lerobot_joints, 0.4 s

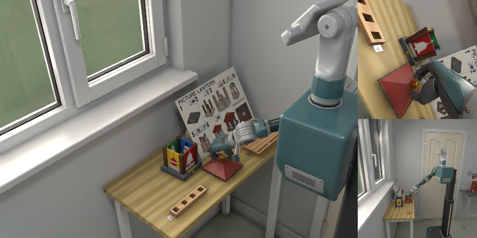R joints 21 49 -53 98 9 -49 33, 512 -242 62, 12 -32 -94, 94 34 0, 36, tips 15 21 124, 24 72 125, 7 72 125, -10 40 66, -21 39 60. Torso joints 826. Base. Camera -240 871 1192, 54 -62 -57, -77 -64 -5
{"j1.pos": 20.6, "j2.pos": 49.3, "j3.pos": -53.4, "j4.pos": 98.2, "j5.pos": 8.8, "j6.pos": -49.4, "j7.pos": 32.6, "grip.pos": 37, "thumb_x.pos": 15.0, "thumb_y.pos": 21.4, "thumb_z.pos": 123.9, "index_x.pos": 23.8, "index_y.pos": 72.1, "index_z.pos": 125.4, "middle_x.pos": 6.7, "middle_y.pos": 71.8, "middle_z.pos": 124.8, "ring_x.pos": -9.9, "ring_y.pos": 39.8, "ring_z.pos": 65.9, "little_x.pos": -21.2, "little_y.pos": 38.9, "little_z.pos": 59.5, "t1.pos": 826.0, "forward.pos": 0.0, "left.pos": 0.0, "turn_left.pos": 0.0}

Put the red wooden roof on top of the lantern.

{"j1.pos": 20.5, "j2.pos": 49.3, "j3.pos": -53.4, "j4.pos": 98.1, "j5.pos": 8.8, "j6.pos": -49.3, "j7.pos": 32.6, "grip.pos": 21, "thumb_x.pos": 15.1, "thumb_y.pos": 29.3, "thumb_z.pos": 124.6, "index_x.pos": 23.8, "index_y.pos": 63.1, "index_z.pos": 125.4, "middle_x.pos": 6.7, "middle_y.pos": 62.7, "middle_z.pos": 125.6, "ring_x.pos": -9.9, "ring_y.pos": 39.8, "ring_z.pos": 65.8, "little_x.pos": -20.9, "little_y.pos": 38.8, "little_z.pos": 59.6, "t1.pos": 826.0, "forward.pos": 0.0, "left.pos": 0.0, "turn_left.pos": 0.0}
